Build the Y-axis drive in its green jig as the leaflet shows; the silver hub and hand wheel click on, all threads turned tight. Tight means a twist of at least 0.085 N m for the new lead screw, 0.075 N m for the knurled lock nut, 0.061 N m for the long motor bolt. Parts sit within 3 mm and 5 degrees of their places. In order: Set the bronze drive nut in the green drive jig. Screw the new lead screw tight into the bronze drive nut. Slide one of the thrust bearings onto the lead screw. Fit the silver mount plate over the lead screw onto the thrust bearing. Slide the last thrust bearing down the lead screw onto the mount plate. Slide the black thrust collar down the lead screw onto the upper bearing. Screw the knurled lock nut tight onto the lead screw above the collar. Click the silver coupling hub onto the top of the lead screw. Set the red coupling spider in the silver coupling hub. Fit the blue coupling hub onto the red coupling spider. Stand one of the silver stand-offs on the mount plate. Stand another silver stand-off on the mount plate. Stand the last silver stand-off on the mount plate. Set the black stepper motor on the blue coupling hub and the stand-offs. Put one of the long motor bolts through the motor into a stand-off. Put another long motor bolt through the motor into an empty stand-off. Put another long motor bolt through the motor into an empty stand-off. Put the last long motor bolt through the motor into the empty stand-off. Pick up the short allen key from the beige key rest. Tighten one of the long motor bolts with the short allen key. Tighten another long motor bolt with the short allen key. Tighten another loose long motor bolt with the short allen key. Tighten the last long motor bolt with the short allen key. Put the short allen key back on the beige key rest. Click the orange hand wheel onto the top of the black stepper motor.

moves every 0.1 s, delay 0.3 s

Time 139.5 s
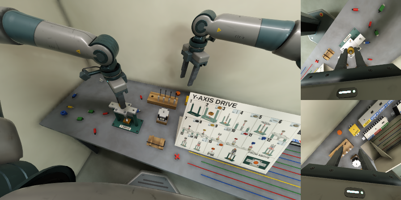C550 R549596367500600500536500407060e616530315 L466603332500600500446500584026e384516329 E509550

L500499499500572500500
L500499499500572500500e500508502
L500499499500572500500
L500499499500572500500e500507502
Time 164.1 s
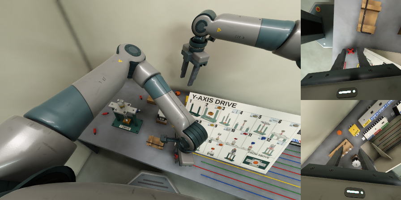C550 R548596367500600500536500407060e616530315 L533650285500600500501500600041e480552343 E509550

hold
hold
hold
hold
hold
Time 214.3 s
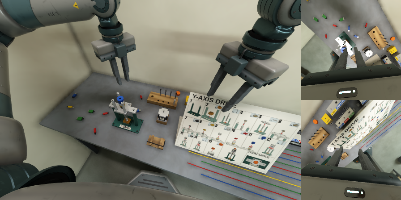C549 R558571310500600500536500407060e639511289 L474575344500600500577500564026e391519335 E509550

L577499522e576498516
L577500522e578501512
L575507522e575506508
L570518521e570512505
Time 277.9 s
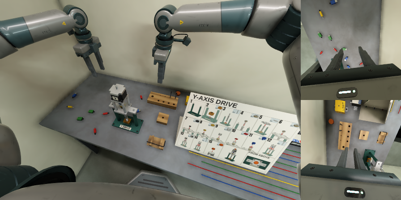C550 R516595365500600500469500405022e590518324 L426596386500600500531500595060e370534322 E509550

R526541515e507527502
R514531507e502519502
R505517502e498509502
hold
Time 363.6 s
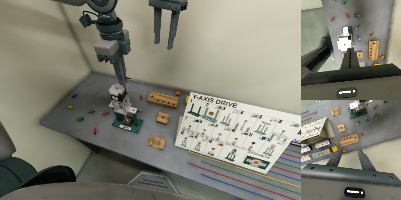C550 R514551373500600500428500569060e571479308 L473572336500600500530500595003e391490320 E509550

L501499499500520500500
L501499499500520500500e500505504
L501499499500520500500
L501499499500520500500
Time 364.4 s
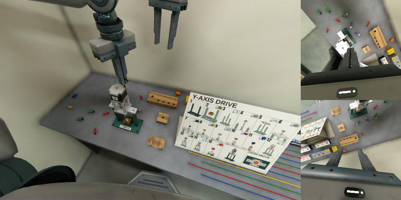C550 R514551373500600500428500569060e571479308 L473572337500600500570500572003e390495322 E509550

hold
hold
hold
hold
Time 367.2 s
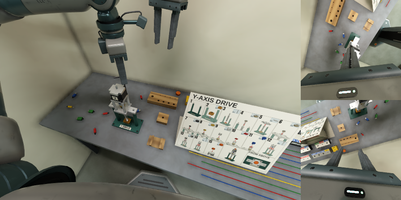C550 R514551373500600500428500569060e571479308 L474571336500600500531500405003e390510330 E509550

L500499499500429500500e500482491
L499499499500428500500
L500498499500428500500e501480490
L500499499500428500500
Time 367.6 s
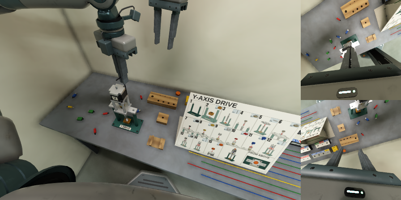C550 R514551373500600500428500569060e571479308 L474570337500600500581500441003e390505328 E509550

L500499498500429500500e503480489
L500499498500429500500
L500499498500429500500e504479488
L500499498500428500500
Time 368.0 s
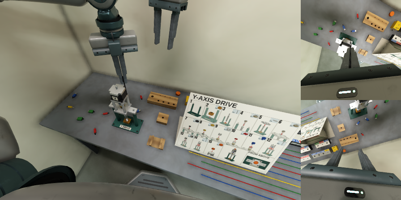C550 R514551373500600500428500569060e571479308 L474570337500600500597500522003e390498324 E509550

L500499498500428501500e507477488
L501499498501428501500
L501498498501428500500e509476486
L501498497501429500500
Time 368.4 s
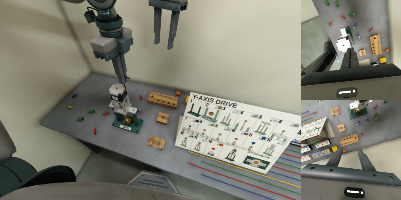C550 R514551373500600500428500569060e571479308 L474570337500600500547500588003e391491320 E509550

L501498497500429500500e512474485
L501499497500428500500
L502499498500428500500e518472483
L502499499500428501500
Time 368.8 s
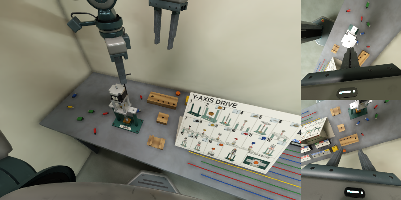C550 R514551373500600499428500569060e571479308 L473570336500600500454500589003e394483315 E509550

L502499499500429501500
L502499499500429501500e525471480
L502499499501429501500
L502499499501431501500
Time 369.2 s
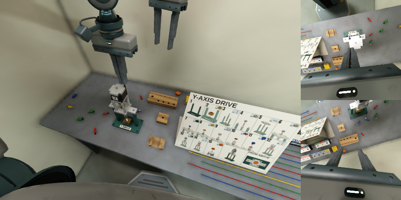C550 R514551373500600499428500569060e571479308 L474570336500600499403500523003e399473309 E509550

L501500499501444500500e521483487
L501501499500461500500e509495498
L501502499500479500500e499504506
L500502499e495508510
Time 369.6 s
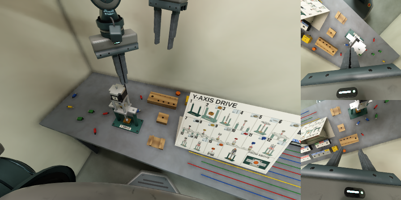C549 R514551373500600499428500569060e570479308 L474570336500600500417500443003e408463301 E509550

L500503499e494510511
L501503499e494510510
Le496508508
L501502498500500500500
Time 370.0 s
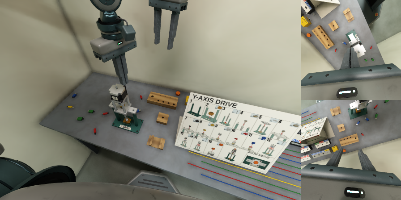C550 R514551373500600500428500569060e571479308 L474571336500600500435500424003e409462301 E509550

hold
R501499499
hold
hold
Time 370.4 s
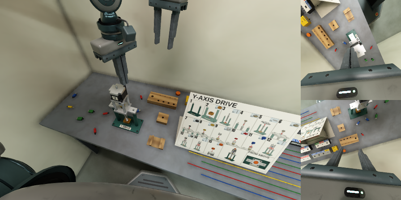C549 R514551373500600500428500569060e570479308 L474571336500600500435500424003e407463303 E509550

L501500498e497504506
L501498498e494507507
Le492509508
Le492510508
L500499499
L500500499e494510510
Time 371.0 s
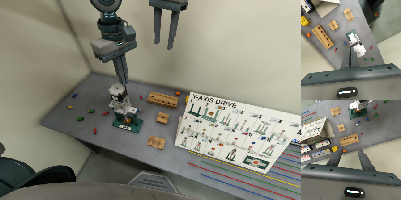C549 R514551373499600500428500569060e570479308 L474572336500600500435500424003e406464303 E509550

L501501499e494511511
L501502498e494511511
Le497508508
hold
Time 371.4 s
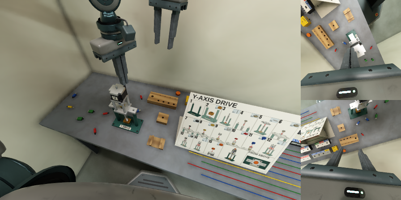C549 R514551373500600500428500569060e571479308 L474571336500600500435500424003e404467305 E509550

hold
hold
L500500499e498505505
L500498499e496508506
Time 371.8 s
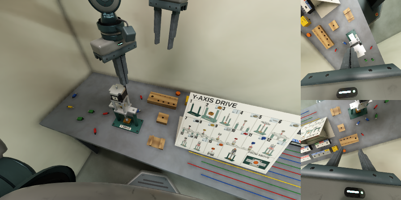C549 R514551373500600500428500569060e571479308 L474572336500600500435500424003e402469307 E509550

Le494510508
Le495510508
Le495510509
L501500498e495511509
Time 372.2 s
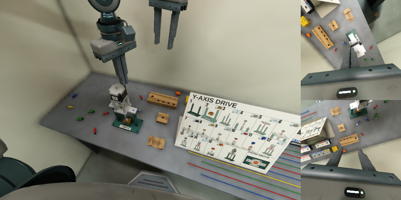C549 R514551373499600500428500569060e570479308 L474572336500600500435500424003e401470308 E509550

L501501498e495512510
L501503499e496512510
hold
hold
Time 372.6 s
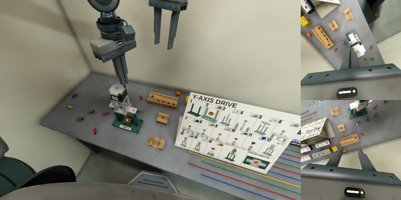C549 R514551373500600500428500569060e571479308 L474571336500600500435500424003e399474310 E509550

hold
hold
L501499498500523500500
L501499498500546500500
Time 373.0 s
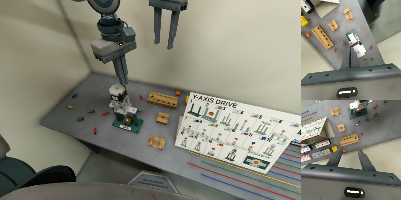C550 R514551373500600500428500569060e571479308 L474572336500600500435500424003e398476312 E509550

L500500498500563499500
L500500499500567499500e487527516
L500500499499569499500
L500500499500569499500
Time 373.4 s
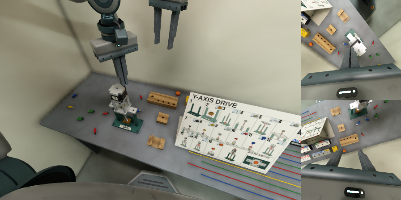C549 R514551373500600500428500569060e571479308 L474572336499600500414499448003e397479314 E509550

L500500499500569500500e492525514
L500500499500569499500
L500500499500569500500e495522512
L500500500500569500500
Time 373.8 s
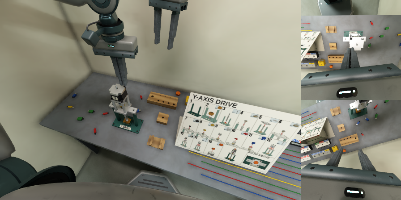C549 R514551373500600500428500569060e571479308 L474572336500600500404500528003e393488319 E509550

L501500500500570500500e497521512
L501500500499570500500
L501499500499569500500e498520511
L501499500500569500500
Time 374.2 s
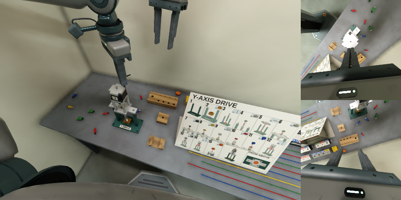C550 R514551373500600500428500569060e571479308 L473572336500600500455500590003e390495323 E509550

L501500500500569499500e499520509
L501500499500569500500
L502499499500569500500
L502499499500569500500e502518510
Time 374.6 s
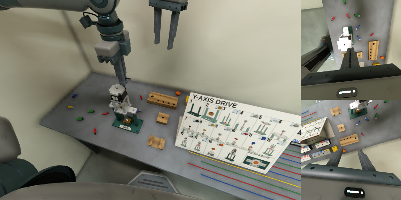C550 R514551373500600500428500569060e571479308 L473572336500600500526500596003e390502326 E509550

L502500499500570500500
L502500499500570500500e503518509
L502500499500569500500
L502500499500569500500e504517508
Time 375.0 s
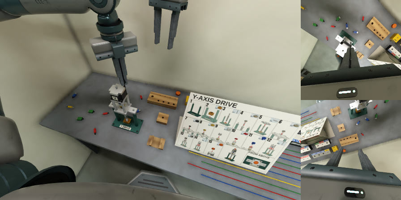C550 R514551373500600500428500569060e571479308 L474572337500600500589500546003e389509329 E509550

L502500498500569500500
L502499498500567500500
L501499498500555500500e503514506
L501499498500540500500
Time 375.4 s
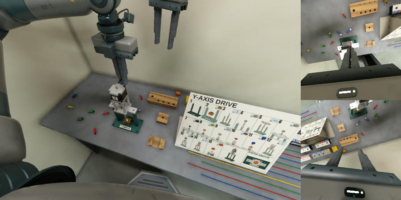C550 R514551373500600500428500569060e571479308 L474572337500600500590500456003e390515332 E509550

L501499498500523500500
L501498499
L501495499
L501492499500496500500
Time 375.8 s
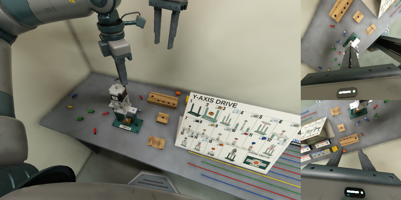C550 R514551373500600500428500569060e571479308 L474572336500600500547500412003e391519334 E509550

L501492499501476500500
L501495499501453500500e499486495
L500498499500437500500e498483493
L500498499500431500500
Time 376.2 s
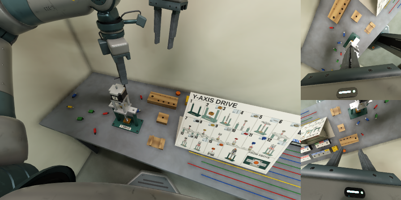C550 R514551373500600500428500569060e571479308 L474571336500600500545500411003e391519334 E509550

L500499499500429500500e498483492
L500499499500429500500
L500499499500428500500e498483492
L500499499500428500500
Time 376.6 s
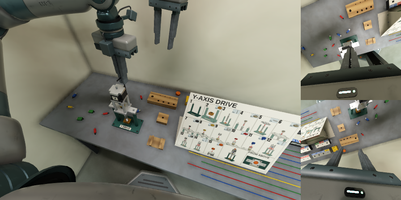C550 R514551373500600500428500569060e571479308 L474570337500600500593500463003e390514332 E509550

L500499498500428500500e499482491
L500499498500429500500
L500498497500429500500e500481490
L501498498500429500500
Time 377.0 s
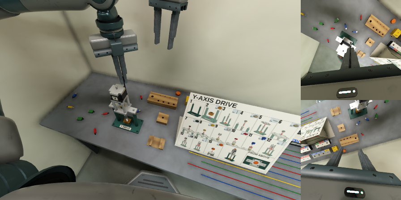C550 R514551373500600500428500569060e571479308 L474571337500600500589500547003e390508329 E509550

L501499497501428500500e502480490
L501499497501428500500
L501499497500428500500e504479489
L501498498500428500500
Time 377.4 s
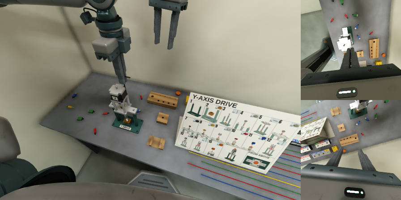C550 R514551373500600500428500569060e571479308 L473570336500600500523500597003e389501326 E509550

L501499498500428500500
L502499498500429501500e508478489
L502499498500429501500
L502498499500429501500
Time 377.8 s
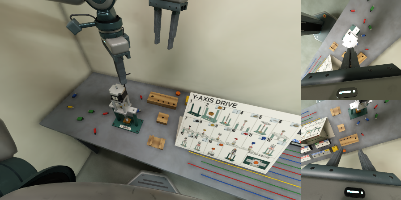C550 R514551373500600500428500569060e571479308 L474570336500600500441500581003e390494322 E509550

L502498499501428500500e511475487
L502499499501428500500
L502499499500428500500e514473484
L502499499500431500500
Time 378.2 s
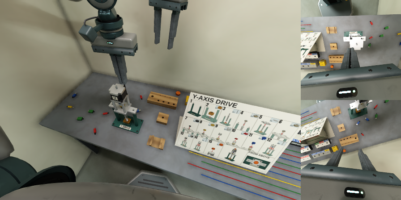C550 R514551373500600499428500569060e571479308 L474570336500600499402500519003e393486317 E509550

L502500499500444501500e511486492
L501501499500461501500e505498501
L501502499500479500500
L500502499500491500500
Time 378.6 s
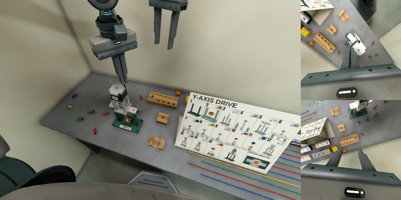C550 R514551373500600499428500569060e571479308 L474571336500600500421500439003e397477312 E509550

L500503499
L501503498
hold
L501501499
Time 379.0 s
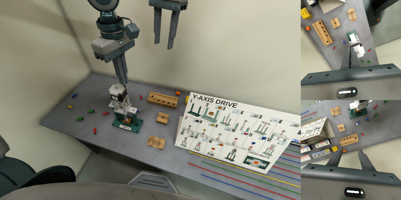C550 R514551373500600500428500569060e571479308 L474571336500600500447500415003e398476311 E509550

hold
L501500499
hold
hold
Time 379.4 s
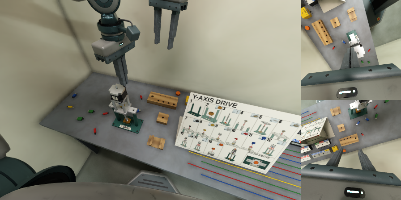C550 R514551373500600500428500569060e571479308 L474572336500600500447500415003e398476312 E509550

L501499498500524500500
L501499498500547500500
L500500498500565499500
L500500498500570499500e487528517
L500500498500571499500
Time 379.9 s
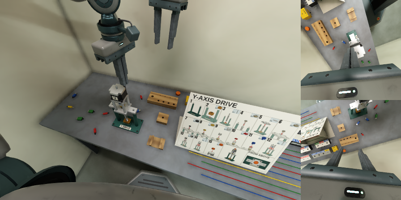C549 R514551373500600500428500569060e571479308 L474572336500600500442500419003e398477312 E509550

L500500499500571499500
L500500499500571500500e492526515
L500500499499571500500
L500500499499571500500e495522512
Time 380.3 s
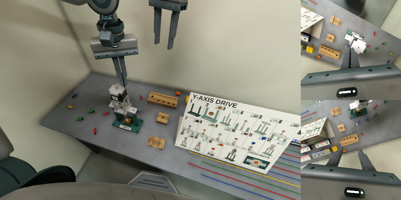C550 R514551373500600500428500569060e571479308 L474572336500600500401500485003e394486318 E509550

L500500499499571499500
L500500499500572499500
L501500500500572499500e497523512
L501500500500571500500
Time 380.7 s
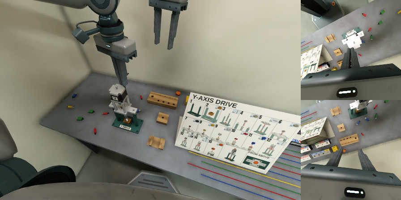C550 R514551373500600500428500569060e571479308 L473573336499600500423500564003e391494322 E509550

L501500500500571500500
L501500500500571500500e500520510
L502499500500572500500
L502500499500572500500
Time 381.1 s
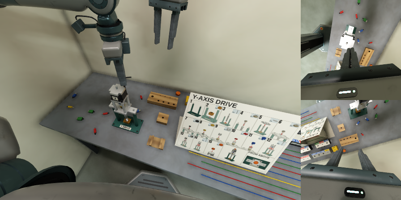C550 R514551373500600500428500569060e571479308 L473573336500600500498500600003e390501326 E509550

L502500499500571500500e503520510
L502500499500571500500
L502500499500571500500e503517508
L502500499500572500500
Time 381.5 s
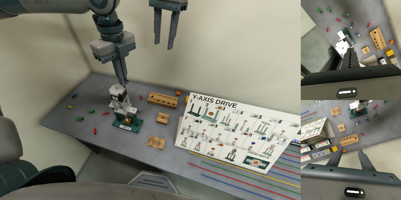C550 R514551373500600500428500569060e571479308 L474573337500600500575500567003e389508329 E509550

L502500498500572500500e504517508
L502500498500571500500
L502500498500569500500
L502500498500556500500e504515507
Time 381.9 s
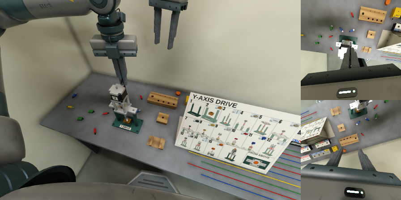C550 R514551373500600500428500569060e571479308 L474573337500600500599500488003e390514332 E509550

L501499498500541500500
L501499498500523500500
L501498499
L501495499
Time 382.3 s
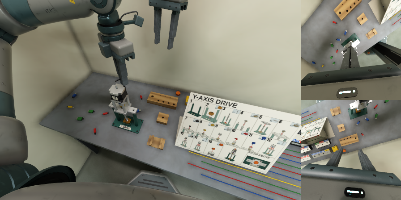C550 R514551373500600500428500569060e571479308 L474572337500600500566500425003e391520334 E509550

L501492499500497500500
L501492499500476500500e501490497
L501495499500453500500e498485494
L500497499500437500500e498484493
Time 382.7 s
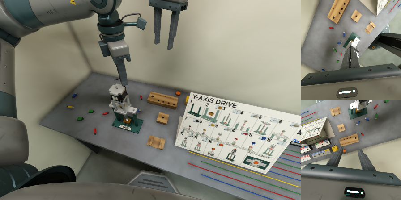C550 R514551373500600500428500569060e571479308 L474572336500600500543500410003e391521335 E509550

L500498499501431500500
L500499499500429501500e498483493
L500499499500428500500
L500499499500428500500
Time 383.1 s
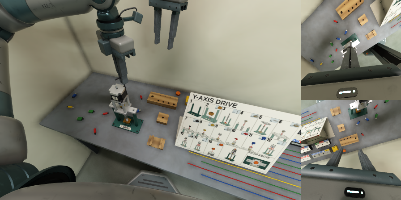C550 R514551373500600500428500569060e571479308 L474571337500600500577500436003e391516333 E509550

L500499498500428500500e498484492
L500499498500429500500
L500499498500429500500e500481491
L500499498500428500500
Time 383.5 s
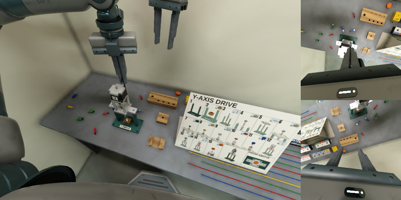C550 R514551373500600500428500569060e571479308 L474571337500600500599500516003e390511330 E509550

L500498498500428501500
L501499498501428501500e502481491
L501499498501429501500
L501499497501429500500e503479489
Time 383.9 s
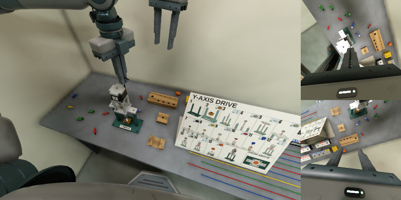C550 R514551373500600500428500569060e571479308 L473571337500600499552500585003e389504327 E509550

L501498497500428500500
L501498498500428500500e504479489
L502499498500428500500
L502499498501429500500e508477488
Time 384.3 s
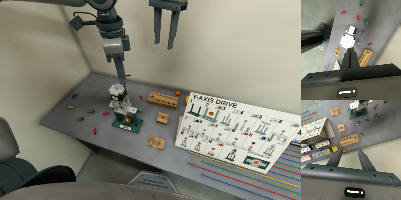C550 R514551373500600499428500569060e571479308 L473571336500600500470500595003e390497324 E509550

L502499498501429501500
L502498498500428501500e511475487
L502499498500428500500
L502499499501428500500
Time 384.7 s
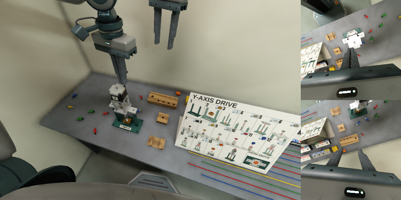C550 R514551373500600500428500569060e571479308 L474571336500600499413500549003e392490320 E509550

L502499500501431500500e514475486
L502500500500445501500
L501501499500461500500
L501502499500479500500
